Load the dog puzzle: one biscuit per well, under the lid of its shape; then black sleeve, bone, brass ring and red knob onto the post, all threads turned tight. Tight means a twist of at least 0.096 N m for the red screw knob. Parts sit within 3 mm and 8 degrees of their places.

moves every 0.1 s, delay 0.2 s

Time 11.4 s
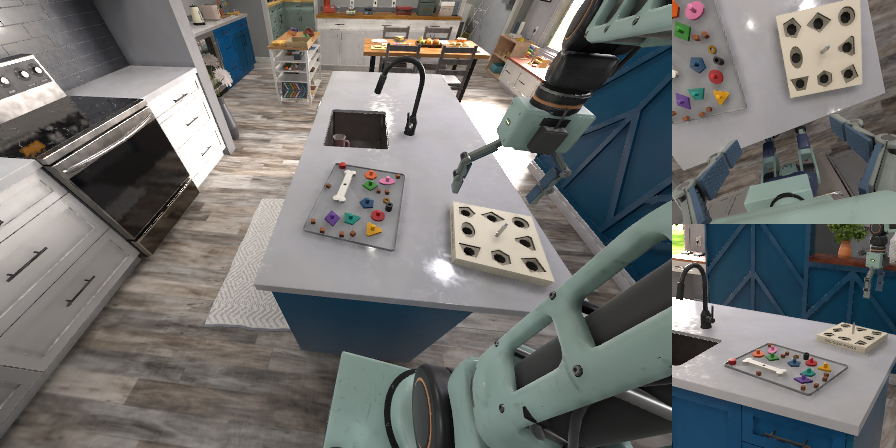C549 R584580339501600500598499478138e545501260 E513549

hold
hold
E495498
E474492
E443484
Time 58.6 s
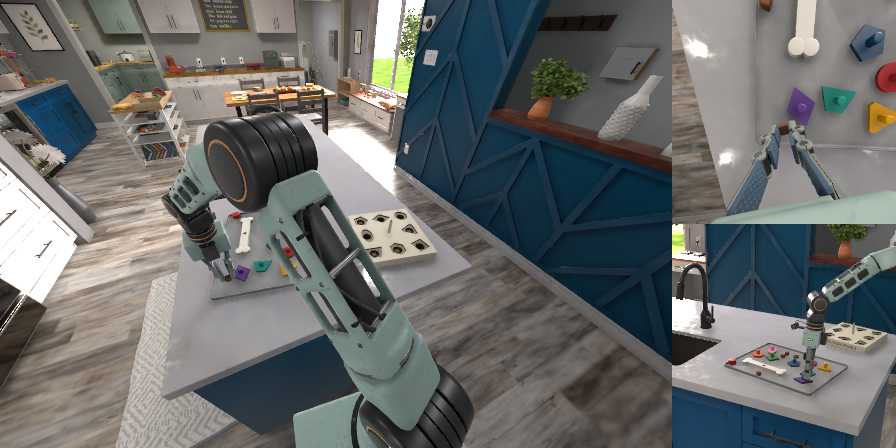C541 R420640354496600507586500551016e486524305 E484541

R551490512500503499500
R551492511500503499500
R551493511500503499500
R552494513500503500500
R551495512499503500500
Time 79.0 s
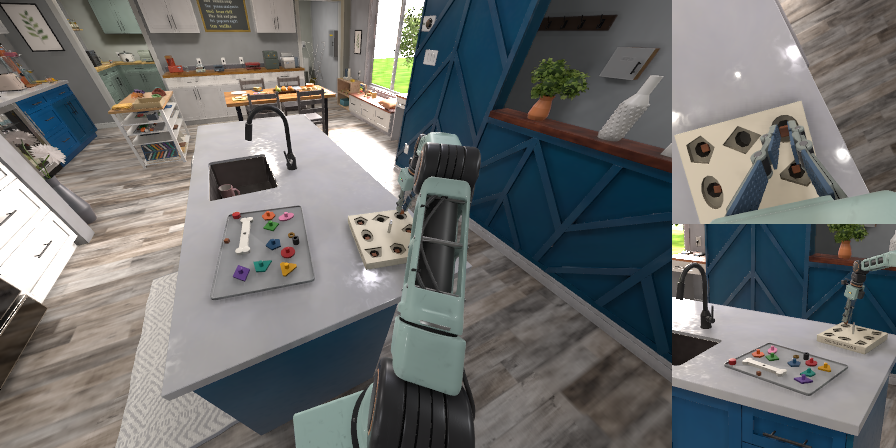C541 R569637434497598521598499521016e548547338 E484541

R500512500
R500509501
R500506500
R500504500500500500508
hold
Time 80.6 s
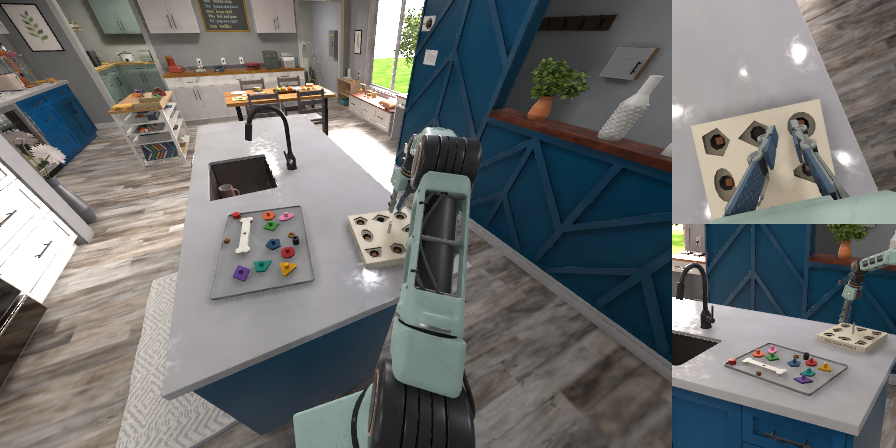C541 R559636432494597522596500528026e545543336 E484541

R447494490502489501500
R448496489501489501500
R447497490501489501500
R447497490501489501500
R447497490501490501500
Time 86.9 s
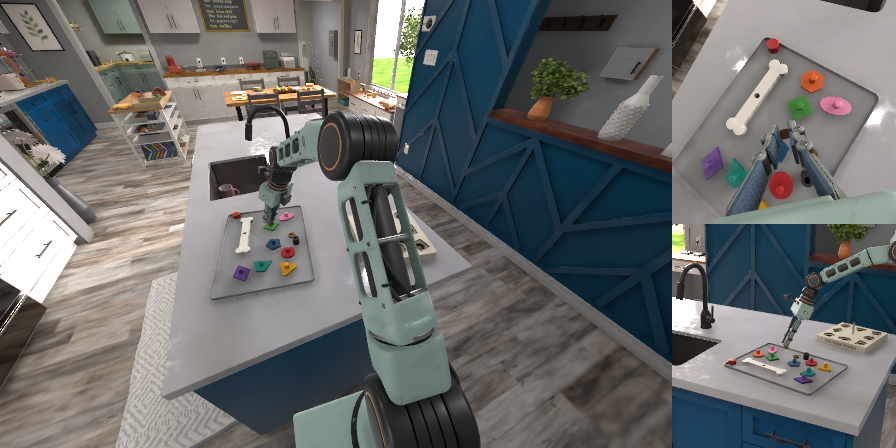C541 R445631410465591522552500585016e512530326 E484541

R554498510500512500500
R555498509499512500500
R555498510499512499500
R553499510500512499500
R554500510500513499500
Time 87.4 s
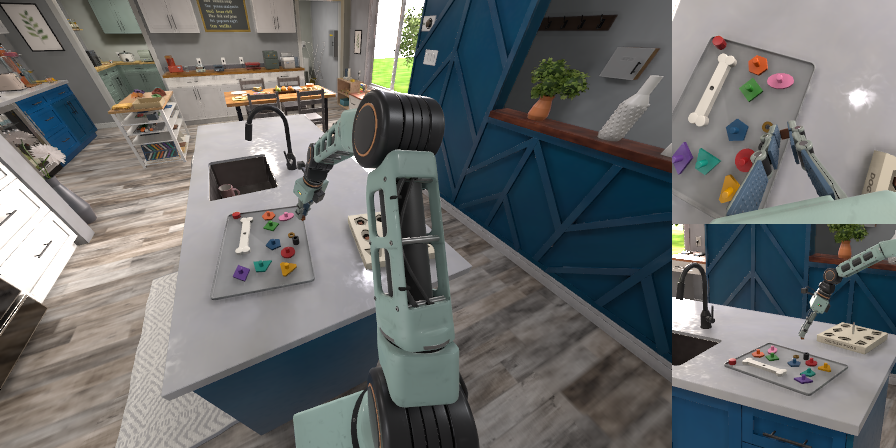C541 R475630416471591529570500572016e523525322 E484541

R555500510500513500500
R556501510500512500500
R554502510500512500500
R554502510500513499500
R553503510500512499500
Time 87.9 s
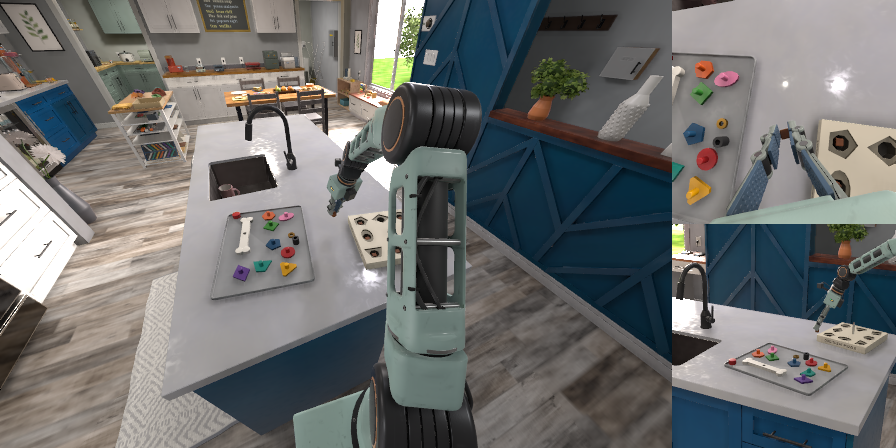C541 R501630421478591534583500556016e530524320 E484541

R553504510500512499500
R553506510500512500500
R547506509500511500500
R540507507500510499500
R531508506501508499500
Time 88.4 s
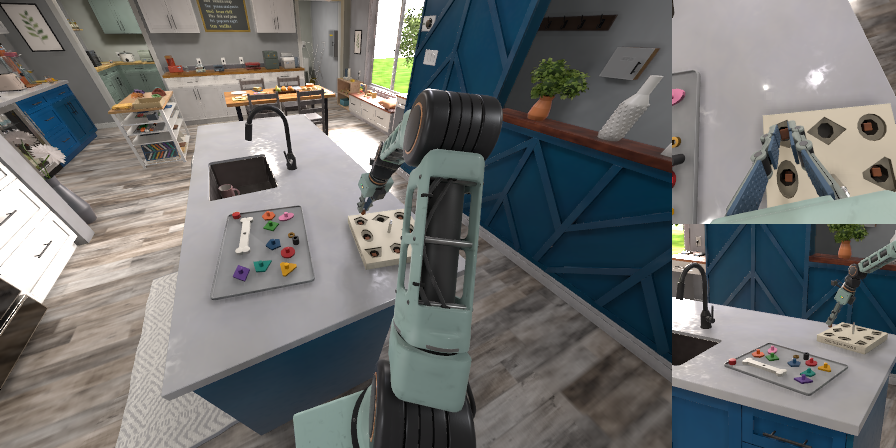C541 R531632426486591538594500535016e537526322 E484541

R525508505501506500500
R516508503500504500500
R509507501
R502505501
hold
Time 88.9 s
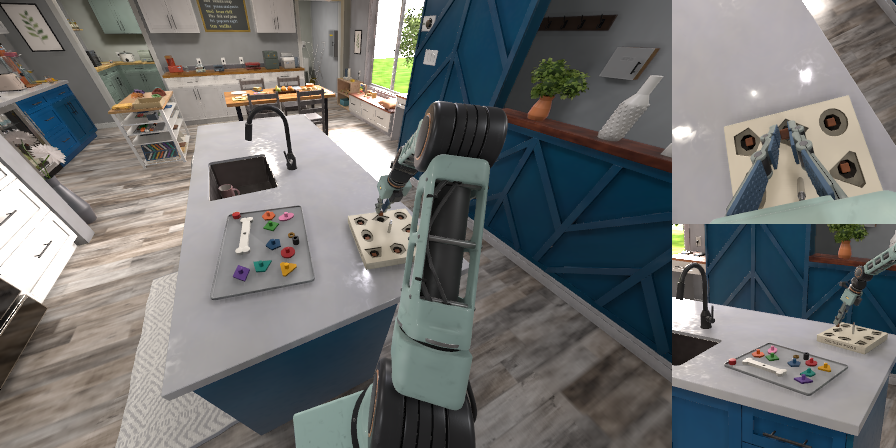C541 R547636429492591540598499521016e542530325 E484541

R500500500
hold
R500501500
R500506500
R499511500
R499511500
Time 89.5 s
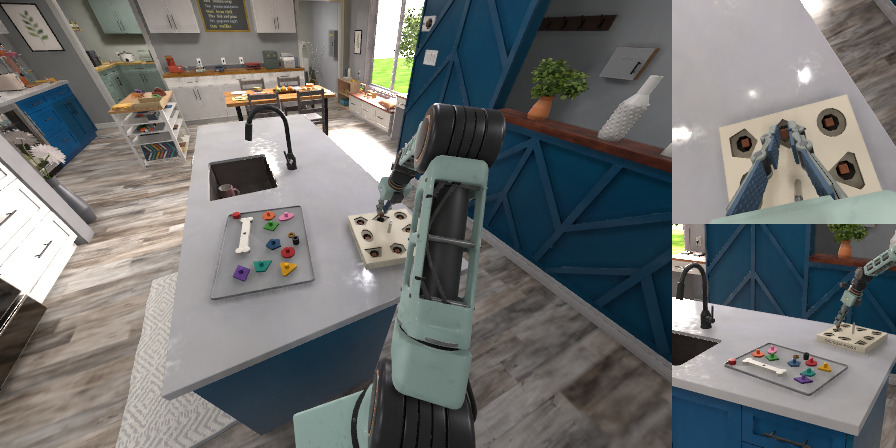C541 R548637430492591540598499521016e542531326 E484541

R500509500
R500506500
R500504500500501500508
hold
R500501500500500500500
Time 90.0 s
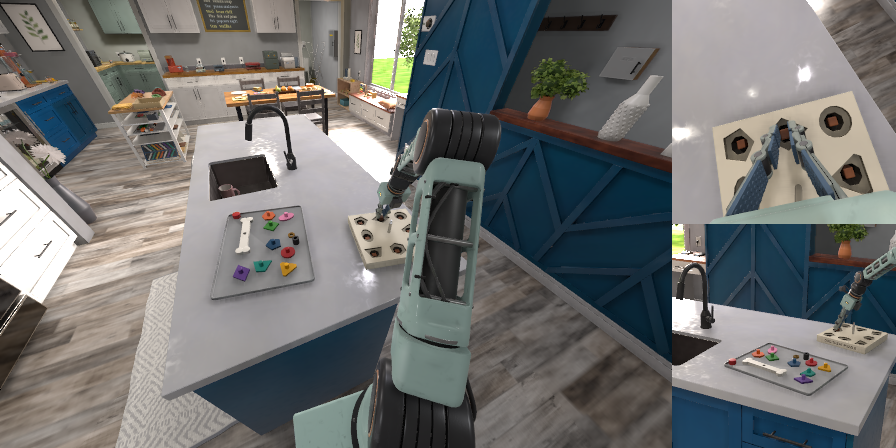C541 R548642430492591540598499522016e542532327 E484541

hold
hold
hold
R498492499
R495485498
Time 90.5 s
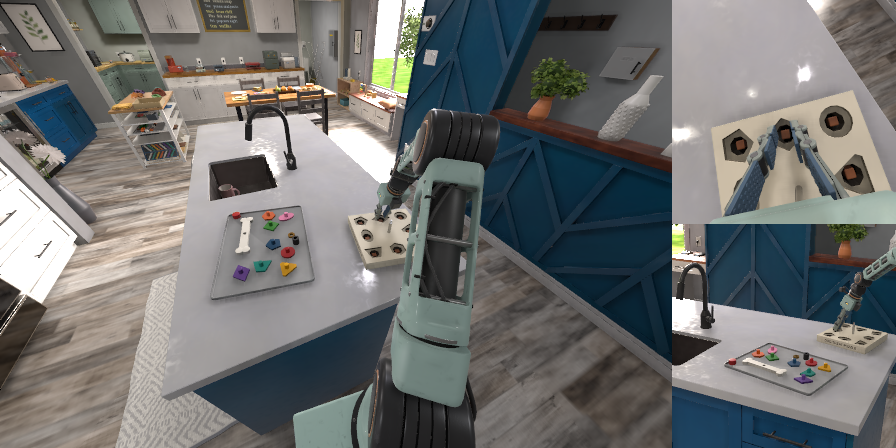C541 R548643430492591540598499521024e542532328 E484541

R485481493499500500500
R475482488498500500506
R464486483497500499500
R456489480497500499500
R452492479497500500500
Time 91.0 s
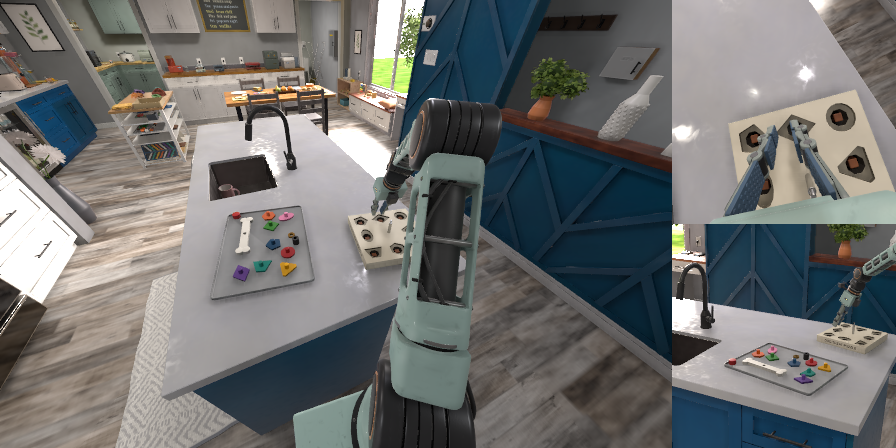C541 R540635426492592538598499521027e535526322 E484541

R453494478497500500500
R452496478497499500500
R452498478497499499500
R452500478497500499500
R451500478497500500500
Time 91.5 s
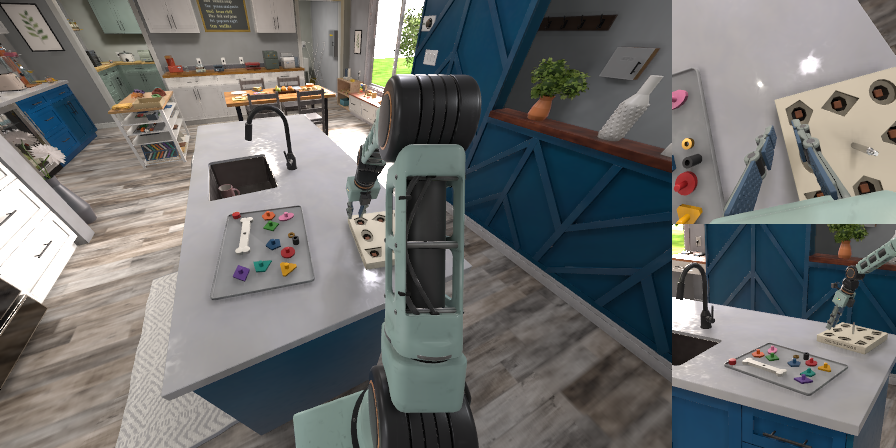C541 R514631414493594534598499522030e522519315 E484541

R452501478496500500500
R452503477496499499500
R452504478497499499500
R453505479497500500500
R454506479497500500500
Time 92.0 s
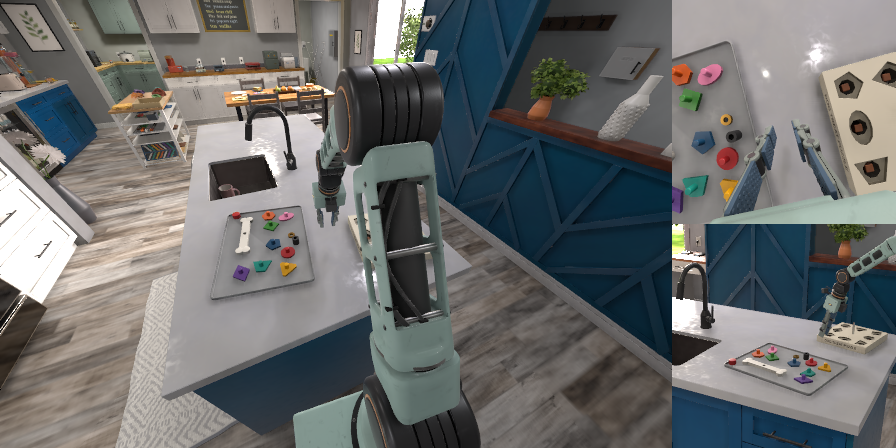C541 R488632401495596528597499522030e510518309 E484541

R457508480497500500500
R461508482497500500500
R466509484497499500500
R474511488498499500500
R481511492498500500500
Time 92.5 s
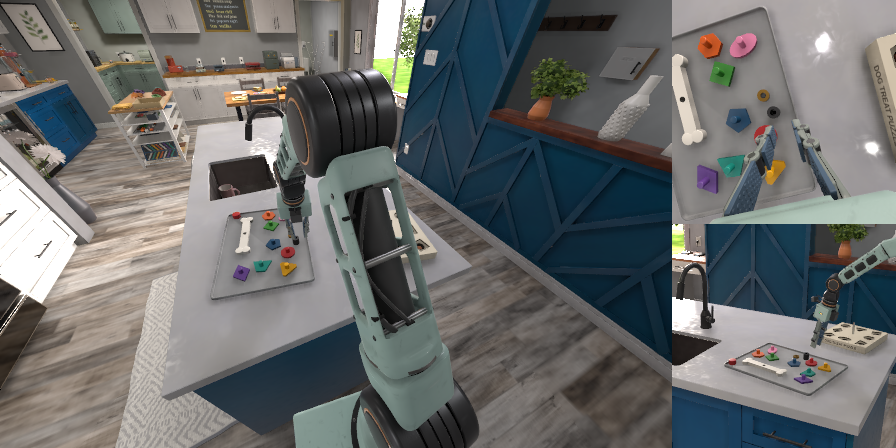C541 R466635392495597524598499522030e501519308 E484541

R488510495
R494508497
R498504499
hold
hold
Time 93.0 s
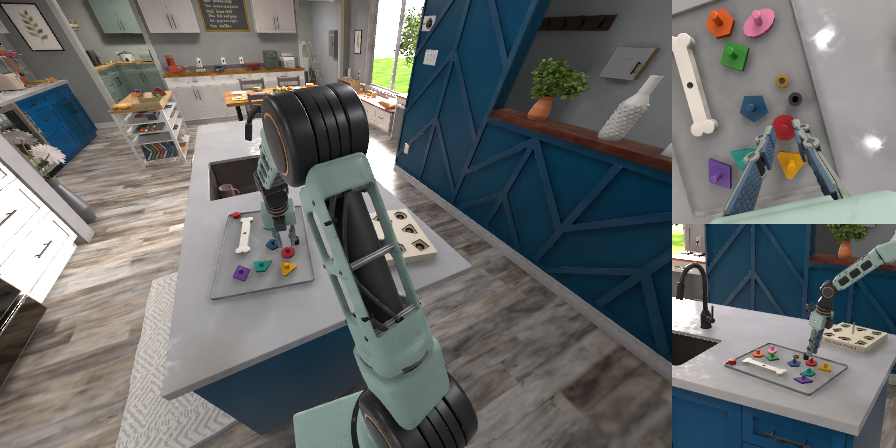C541 R457641387496598521597499522030e495522309 E484541

R500507500
R500514500
R500515500
R500511500
R500507500
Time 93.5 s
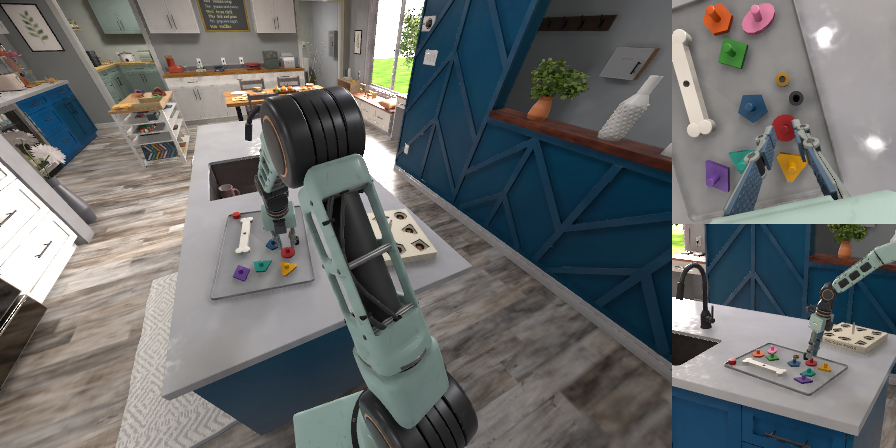C541 R456644387496598521597500522030e494524311 E484541

R500505500
R500503500
hold
hold
R500500500500500500470
